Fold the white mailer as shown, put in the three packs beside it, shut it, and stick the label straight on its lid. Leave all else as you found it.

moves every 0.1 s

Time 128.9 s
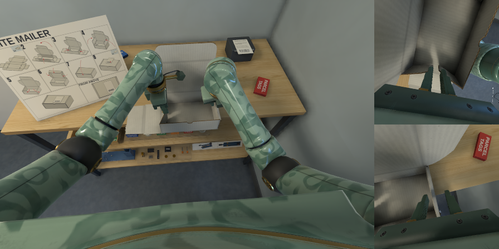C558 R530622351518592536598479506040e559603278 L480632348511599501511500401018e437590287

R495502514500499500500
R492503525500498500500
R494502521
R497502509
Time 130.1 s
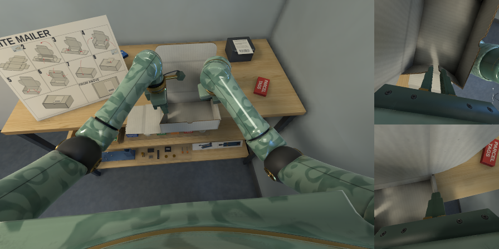C558 R528626357514592536598482508000e560600283 L480632348511599501511500401018e437590286

R492459492506494512500
R489461489509493512500
R486467498510493512500
R483471510511494512500
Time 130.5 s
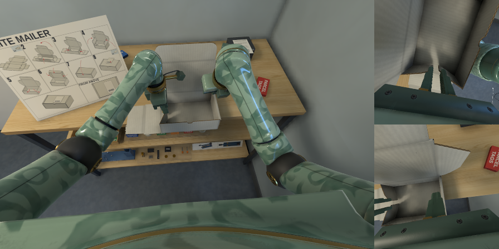C558 R523610355495588547599497516000e562601280 L480632348511599501511500401018e437590287

R482474520511494513500
R481476524510495513500
R485482527508496511500
R488490529506497508500
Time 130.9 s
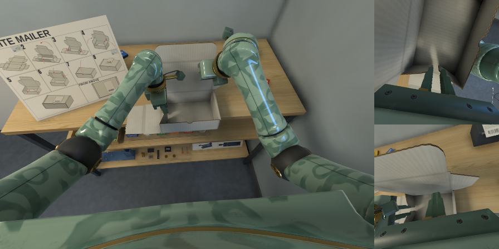C558 R516601364477579557597511524000e565598285 L480632348511599501511500401018e437590287

R493497532
R495502534
R496505535
R497505533
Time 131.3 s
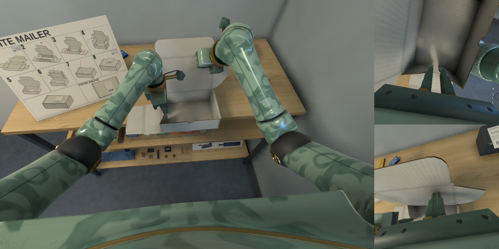C558 R514601377473576559596514525000e564593292 L479632348511599502511500401018e437590287

R499503521
hold
hold
hold
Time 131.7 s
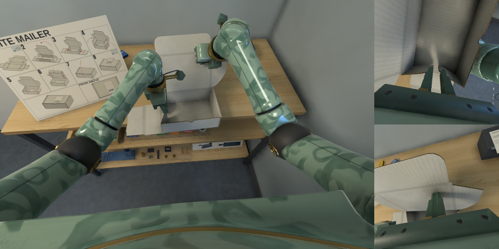C558 R513601382473576559596514525000e563590294 L479632348511599502511501401018e437590286

R502496480
R504493460500500500540 L499501498499500500532
R504497456499496498500 L498482497500497499500
R503504466497492495500 L496462496500493498479
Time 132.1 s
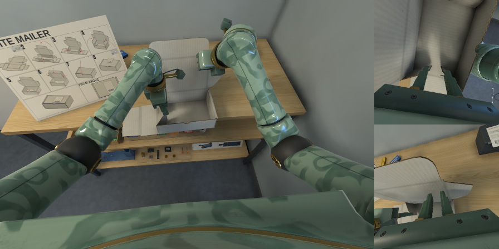C558 R515599370473576559595513527034e565596288 L479629348511599502513500401050e436590286

R502511476494488493500 L490461495501489495500
R502515482493486492500 L484472492501485494500
R503516485493485492500 L478485490501483493500e479510486
R502516486493484491500 L475491489501482492500e478512482
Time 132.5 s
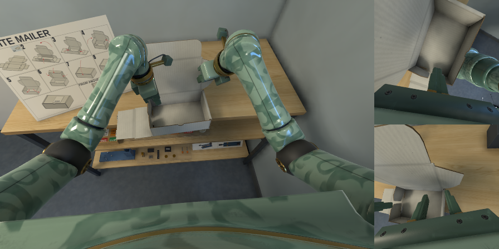C558 R516605362471584547590506544040e568596286 L474617345518598507532500405000e430591284

R503516486492484491500 L474494488501482492500e477513479
R503516486493485491500 L474495488501482492500
R503516486493485492500 L474495489502482492500
R503516486493484492540 L474495489502482492500
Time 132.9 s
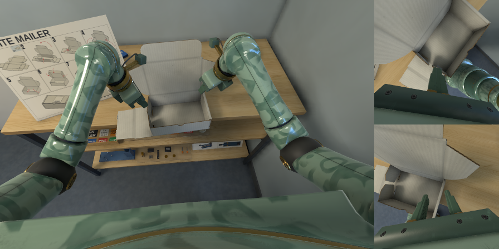C558 R517612356473591532578501562040e571595288 L463614340527595515555497417000e420596275

R502515489494484492500 L476496488502482492500
R500514492496483493500 L480499488502482492500e490512472
R499513495496483494500 L488503488504482493500e501516469
R499513496496483495500 L494506487506482494500
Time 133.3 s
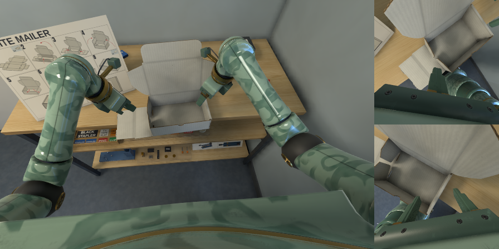C558 R517618353477595519561499579080e571593289 L455614336532591527574493434000e416601263

R499513497497482495500 L498508487507483494500
R499513497497482495500 L498509487507483494500
R499512497497482495500 L497509487506483494500
R499513497497482495500 L496509486506482493500
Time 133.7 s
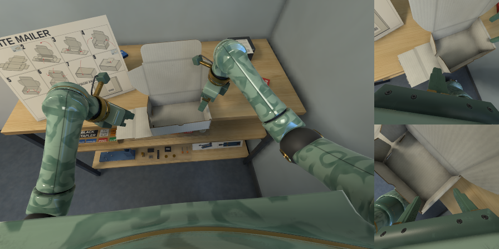C558 R517623352480598509538500592080e570592292 L453617330531585543588491453000e419608247

R500516497498482496500 L496508486507482493500e518510457
R499519498499482497500 L497507487507484494500
R500522499500482497500 L498505492504490497500
R500528499500482497500 L499502498501496499500
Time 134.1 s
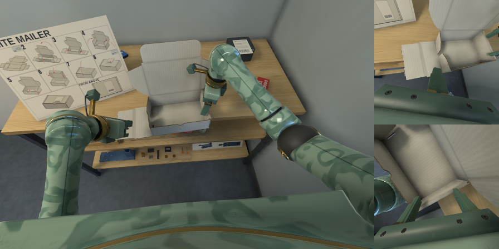C558 R517628352484599504513498599079e568591294 L452620326528578556595486472000e425611233

R499539499497482498500
R499503504499500500500 B500500500
R499502503498501500500 B500500500
hold
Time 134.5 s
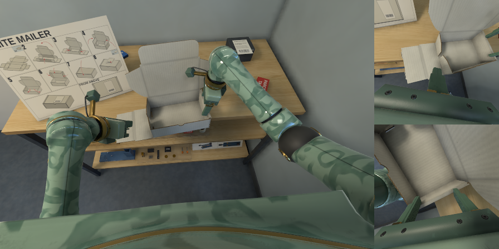C558 R517629353485598508505493600080e569591293 L452620326527578556595486473000e425611233

R499502503
hold
hold
R500501499
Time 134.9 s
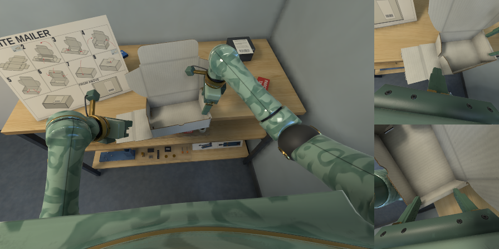C558 R517628353485599507505494600080e568591294 L452620326527578556595486473000e425611233

R500500499
R500499499
R495491498498497500500
R488483497497493500500
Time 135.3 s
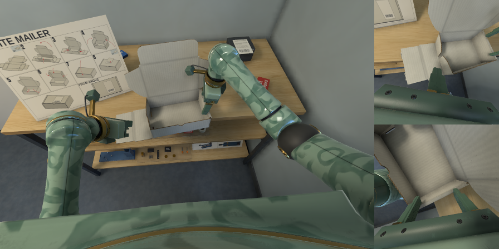C558 R516627353485599505504496600080e568590294 L452620326527578556595486473000e425611232

R479485495497488500500
R476496494496486500500
R479513495497487500500
R486527496498490499500
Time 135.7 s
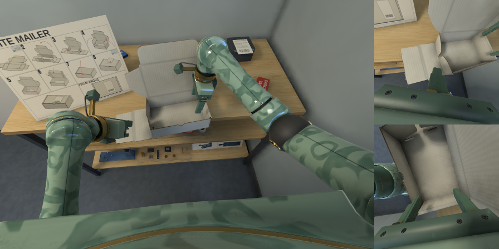C558 R507626351485599497486500599080e561587298 L452620326527578556595486473000e426611232

R493540497499494499500
R497543498500497499500
R500530499
R500512499501499500500
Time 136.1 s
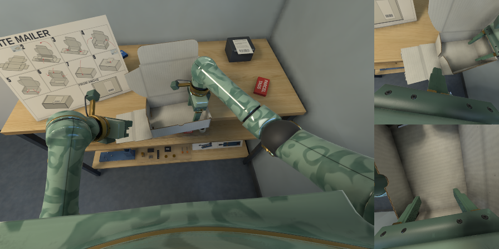C558 R505641350486599495480502598080e557589295 L452620326527578556595486473000e425611232

R500501500
hold
R501500500 L498502499501499500500
R500504499 L487513496504493498500
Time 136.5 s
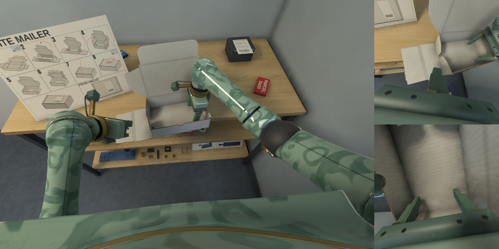C558 R505641350486599496479501598080e558589295 L452620326527578557595486473000e425611232

R499509499 L476524492507488497500
R498510499 L470530490509485496500
R499509499 L470528490509485497500
L480518493506490498500
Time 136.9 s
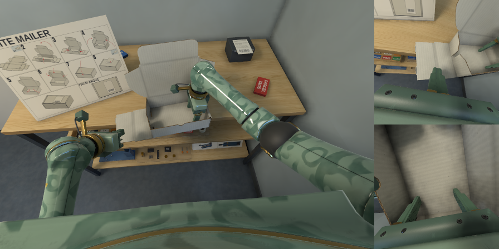C558 R505644351486599496479501598080e557590295 L441631323519570569598483490000e426609215

R501506499
R502506500499503500500
R504506500499506500500
R505506500499507500500
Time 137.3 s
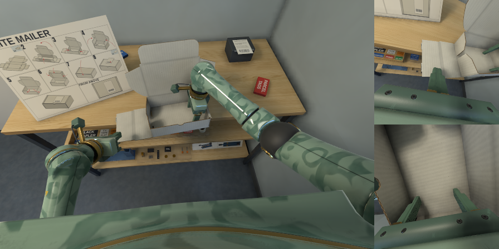C558 R505644351485599497482500598080e557590295 L439633322517568571598483493000e426609212

R506506500499507499500
R507506501499508499500
R507506501499508499500
R507506501499508499500
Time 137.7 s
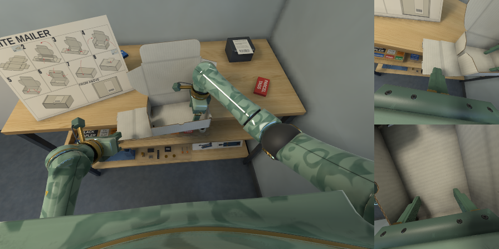C558 R506644351485599499492500600080e558591294 L439633322517568571598483493000e426609213

R507506500499507499500
R507506500499505499500
R505506500499503499500
hold
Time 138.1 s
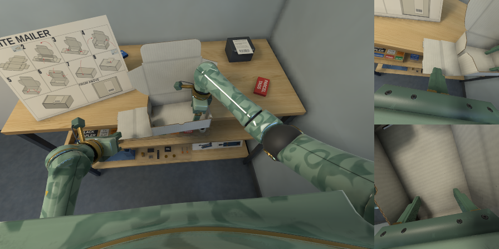C558 R507644351485599499497500600080e559591294 L439633322517568571598483493000e426609213

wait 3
L501500501
L501500502
hold
L501500501
hold
hold
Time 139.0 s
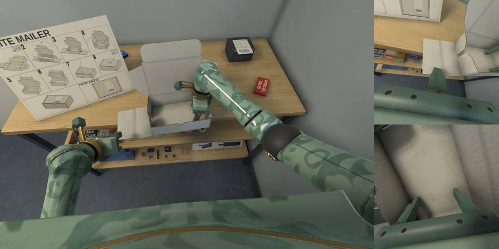C558 R507644351485599499498500600080e559591294 L440633323517568571598483493000e426609213

L502511493503494500500
L504521486505488501500
L505526482507485501500
L504526484507486501500
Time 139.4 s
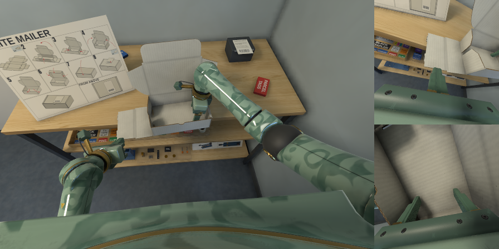C558 R507644352485599499498500600080e559591294 L441640318507564577598483505000e437607204

L502528492505489500500
L500529503503492500500
L496528517502495500500
L494525527
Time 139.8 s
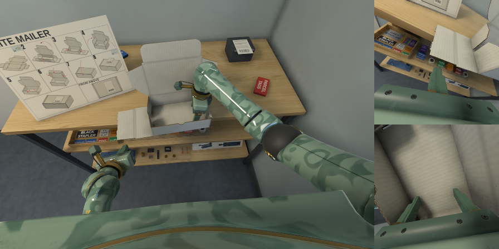C558 R507644352485599499498500600080e559591294 L440651319497559581597482516000e446607204

L492518532
L491508531
L491487520500500499500
L494469507500500498500
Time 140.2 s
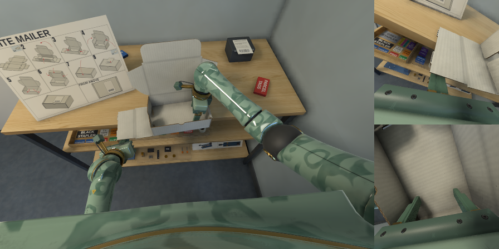C558 R507644351485599499498500600080e559591294 L437654330497559581597482517000e443610215

L500459501500500497500
L506459502500500497500
L512459504501500496500e501500503
L517461504500501495500e499500506
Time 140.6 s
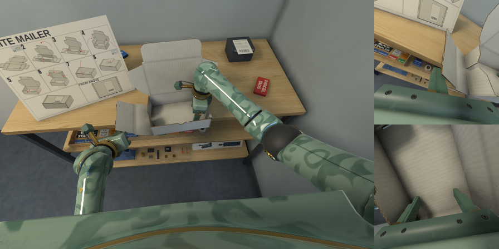C558 R507644352485599499499500600080e559591294 L439638331500559581596478517000e444610214

L522463505499501495500e498502510
L527466506498501494510e504503515
L531470507497501494500e505503519
L534474508496502494540e502503523
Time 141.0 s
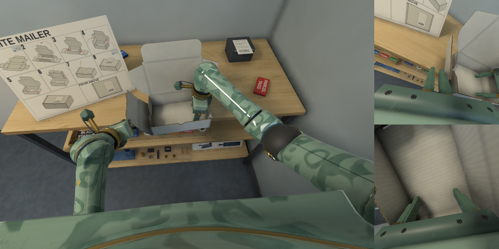C558 R507644352485599500499500600080e559591294 L449624332506561579594470516010e445611220

L533480508493503495535e498503529
L530487509490504495531e498502535
R503506499 L524495510486504497500e500500540
L518502510484505500515e502498543
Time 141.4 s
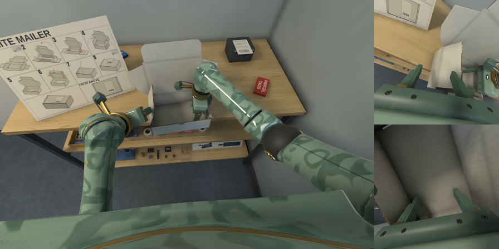C558 R507644352485599500499500600080e559591294 L461618336513570570593467516070e445612234

L512507511483505502500e502496543
L510512512483505504495e503494542
L508516514483504506500e509491539
L507519514483503508490e513489535
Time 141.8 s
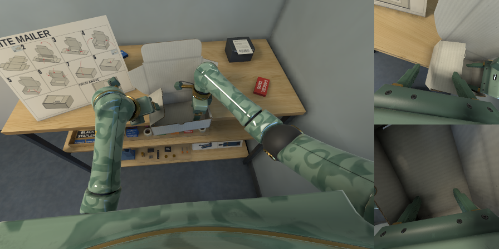C558 R507644352485599500498500600080e559591294 L465622340512586550596477516080e447610250

L508520512485502511500e508489531
L508520509488501513490e501491526
L505520506492501516500e500494519
L501520503495500517490e501495512
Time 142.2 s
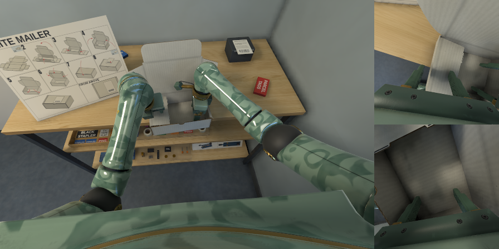C558 R507644352485599500498500600080e559591294 L468630344496594535599498517060e449606262

L498525500496500518500e500497507
L496528499497500517480e497498505
L494521499498500511500
L495510499499500504469
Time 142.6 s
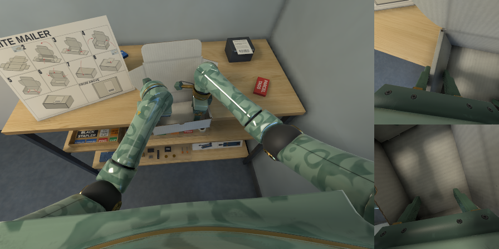C558 R507644352485599500498500600080e559591294 L467638344476592532597520516032e449605265

L493508498
L493508498
hold
hold
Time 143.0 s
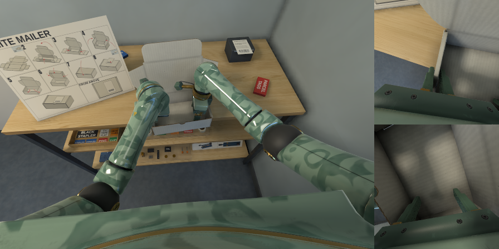C558 R507644352485599500499500600080e559591294 L465638344479592532597517516014e447605264

hold
L497511499498499504497
L497514499
L497517499
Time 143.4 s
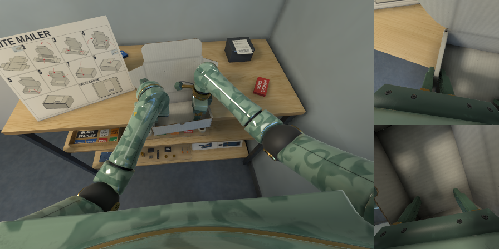C558 R507644352485599500499500600080e559591294 L465638344478592532597518516015e447605264

L497518498498500504508
L497518498
L497513499499499502508
L498512499
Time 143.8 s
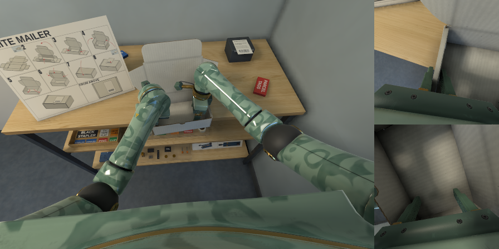C558 R507644352486599500499500600080e559591294 L465641344477592531597519516019e447605264

L498508499499499502508
hold
hold
L499504500500500501521
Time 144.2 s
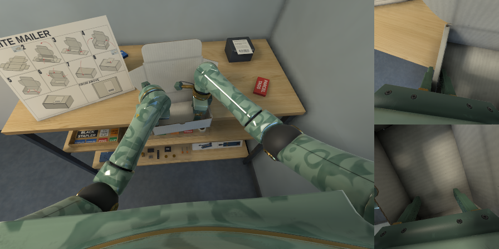C558 R507644352486599500499500600080e559591294 L465641343476592531597519516019e447605263

L500500500500500500500
L502481501
L503465501
L503456501499500501500e519493508
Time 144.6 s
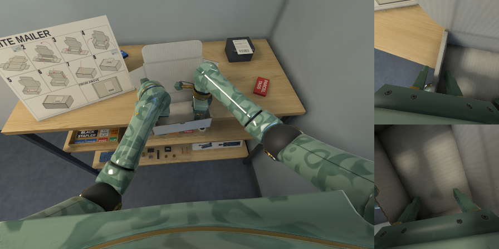C558 R507644352486599499499500600080e559591294 L465635343476592531597519516040e450605263

L502458501e514492512
L501473501e507494509
L500490501500500501500e503498504
L500500501
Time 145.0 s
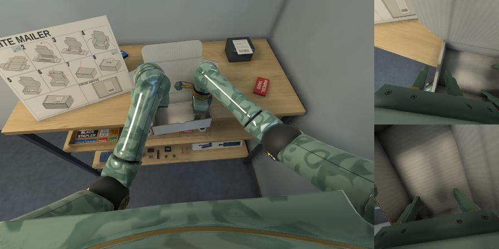C558 R507644352486599499499500600080e559591294 L466623343475592531597521516040e454603266

hold
L500501503500500500460
L501502514
L501503525
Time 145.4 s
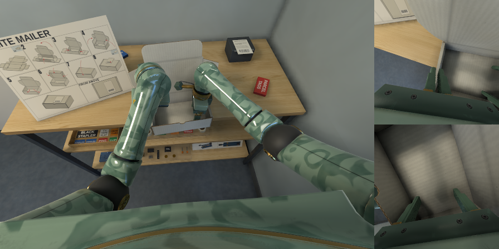C558 R507644352486599500499500600080e559591294 L466624346475592531596521516000e453602268

L500502521
L500502509
L500506501
L500511500
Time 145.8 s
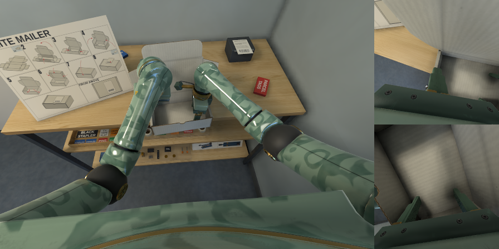C558 R507644352486599499499500600080e559591294 L466625351475592531596521516000e452600272

L500514501
L500513501
L500510500
R501506500 L499507500500500499500
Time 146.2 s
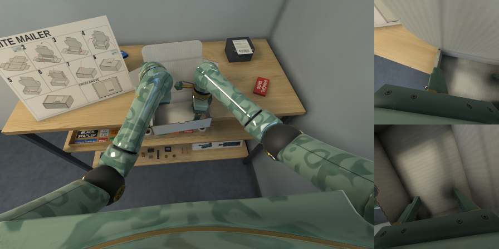C558 R507644352486599500499500600080e559591294 L466628351475591532596521516000e451600272

R501506505499503500500 L496491496501500494500
R501506510499505500500 L491475490502500490500e502505490
R502506514499506500500 L483467481504500489500e502509481
R502507514499507500500 L478471471505500490500e501513473
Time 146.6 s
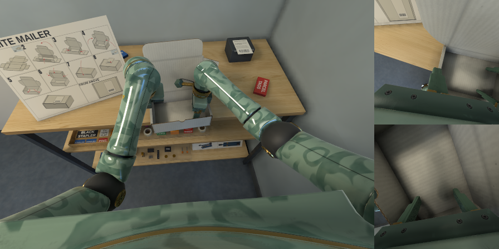C558 R507644355485599500504500600079e557589296 L463620347485593535598510516000e451603268

R502507513499507499500 L474475466505499490500e495514471
R502507513499507499500 L474477467505499491500e493511475
R502507514499507500500 L483486480503500495500e495507485
R502507515499507500500 L493495493
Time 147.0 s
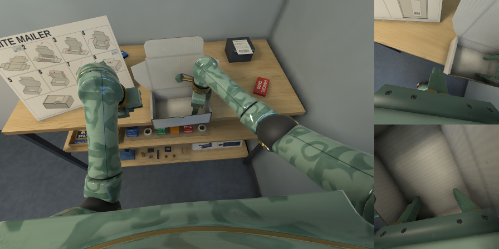C558 R508644360486599502513500599080e555586299 L454611334496591541599496517000e449607258

R502507515499507500500
R502508515499507500500
R502508514499506500500
R502508514499506500500
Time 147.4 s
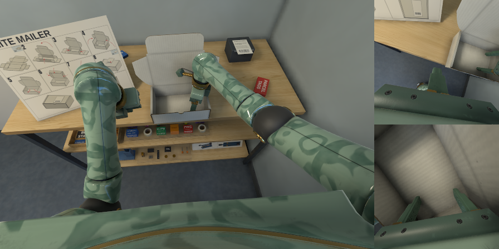C558 R508644366486599503522500598079e551582302 L453610334496591541599497517000e449607258

R502508514499507500500
R502508513499507500500
hold
R502508503
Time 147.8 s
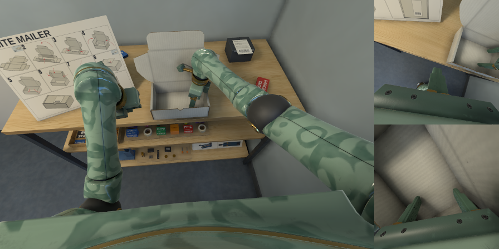C558 R508644371487599504529500596079e547576306 L453610334496591541599497517000e449607258

R502508501499501501500
hold
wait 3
L500501502
L500501503
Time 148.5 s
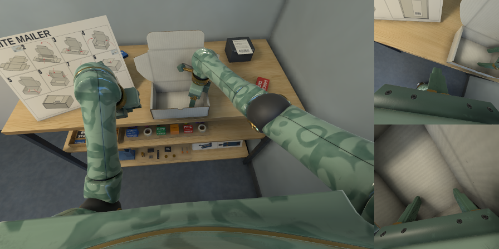C558 R508644371487599504530500596079e546576306 L453610334496591541599497517000e449607258

hold
hold
hold
R502496500 L492504491
